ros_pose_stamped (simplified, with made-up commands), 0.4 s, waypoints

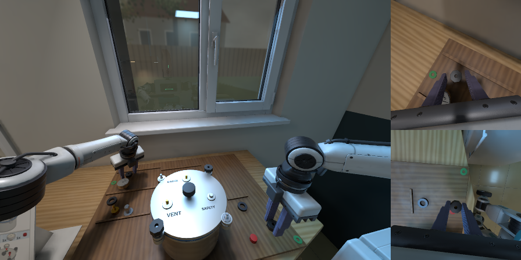R 386 -264 91, 0 0 -100, -100 -3 0, 31. L 711 294 34, 29 28 -92, 69 -73 -1, 50. Base. Camera 162 -7 514, 91 -7 -41, -8 -100 0
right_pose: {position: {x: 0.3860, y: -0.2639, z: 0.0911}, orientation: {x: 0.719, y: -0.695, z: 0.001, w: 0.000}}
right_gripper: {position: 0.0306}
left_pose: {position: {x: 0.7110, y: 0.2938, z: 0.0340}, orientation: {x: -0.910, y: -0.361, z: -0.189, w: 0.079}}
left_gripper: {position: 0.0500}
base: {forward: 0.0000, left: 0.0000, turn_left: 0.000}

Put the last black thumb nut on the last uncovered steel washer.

right_pose: {position: {x: 0.3762, y: -0.2136, z: 0.1375}, orientation: {x: 0.852, y: -0.523, z: 0.002, w: 0.000}}
right_gripper: {position: 0.0000}
left_pose: {position: {x: 0.7116, y: 0.2933, z: 0.0345}, orientation: {x: -0.909, y: -0.361, z: -0.193, w: 0.077}}
left_gripper: {position: 0.0127}
base: {forward: 0.0000, left: 0.0001, turn_left: 0.000}
